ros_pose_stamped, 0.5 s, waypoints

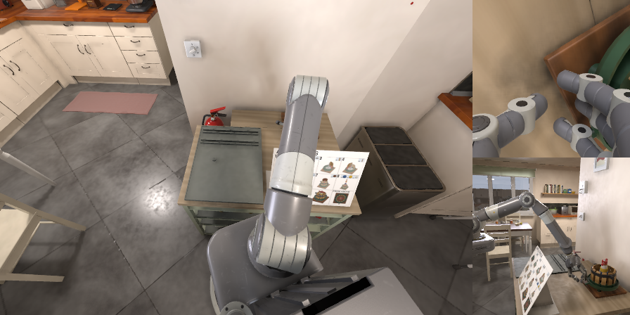R 621 -464 44, 25 -33 -91, 55 -72 41, 31, tips 0 -16 176, 30 15 178, 0 38 183, -30 14 178. Base. Camera 8 132 908, 55 -20 -81, -34 -94 0
pose: {position: {x: 0.6207, y: -0.4639, z: 0.0445}, orientation: {x: 0.926, y: 0.312, z: 0.067, w: 0.201}}
gripper: {position: 0.0314}
thumb: {thumb_x: 0.0000, thumb_y: -0.0165, thumb_z: 0.1758}
index: {index_x: 0.0303, index_y: 0.0148, index_z: 0.1782}
middle: {middle_x: 0.0000, middle_y: 0.0382, middle_z: 0.1827}
ring: {ring_x: -0.0303, ring_y: 0.0143, ring_z: 0.1780}
base: {forward: 0.0000, left: 0.0000, turn_left: 0.000}

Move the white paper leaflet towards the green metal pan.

pose: {position: {x: 0.5931, y: -0.4307, z: 0.1367}, orientation: {x: 0.921, y: 0.357, z: 0.055, w: 0.144}}
gripper: {position: 0.0235}
thumb: {thumb_x: 0.0000, thumb_y: -0.0246, thumb_z: 0.1759}
index: {index_x: 0.0303, index_y: 0.0224, index_z: 0.1781}
middle: {middle_x: 0.0000, middle_y: 0.0235, middle_z: 0.1783}
ring: {ring_x: -0.0303, ring_y: 0.0224, ring_z: 0.1780}
